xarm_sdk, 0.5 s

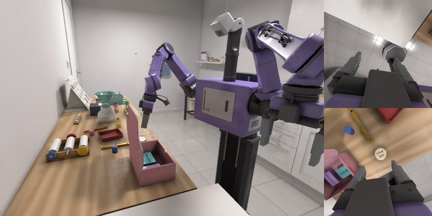R 457 -178 120, 17 -10 -98, -56 -83 -1, 76. L 399 430 240, 0 0 -100, 0 -100 0, 94. Base. Camera 855 575 447, -53 -80 -28, -83 55 1
right.set_servo_cartesian([456.9, -178.5, 119.6, -179.4, -11.4, -34.3])
right.set_gripper_position(687)
left.set_servo_cartesian([398.8, 430.0, 239.9, 180.0, 0.0, 0.0])
left.set_gripper_position(850)
base.move(0.0, 0.0, 0.0)

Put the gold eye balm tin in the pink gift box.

right.set_servo_cartesian([453.9, -188.7, 118.4, -179.9, -11.5, -35.2])
right.set_gripper_position(714)
left.set_servo_cartesian([399.1, 430.4, 239.6, 180.0, -0.1, 0.0])
